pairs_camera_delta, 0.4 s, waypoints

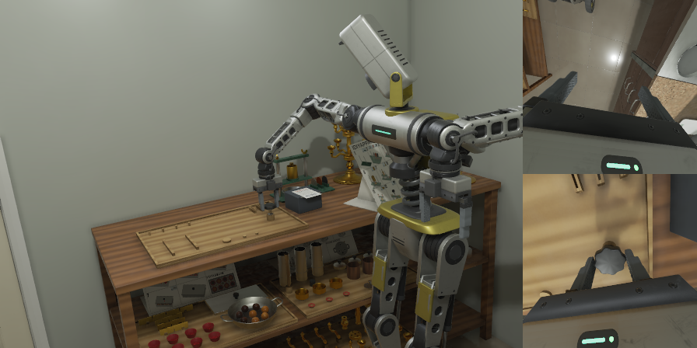R 33 129 2075, 9 96 27, 91 -19 36, 53. L 418 115 1176, 9 96 28, 42 22 -88, 110. Base. Camera 774, -9 -96 -28

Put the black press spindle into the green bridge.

R: position x=-2 y=-24 z=-7 rotation rx=+0.1 ry=+0.4 rz=+0.1 grip=-9 | L: position x=+1 y=+0 z=+0 | base forward=+1 left=+0 turn_left=+0.0
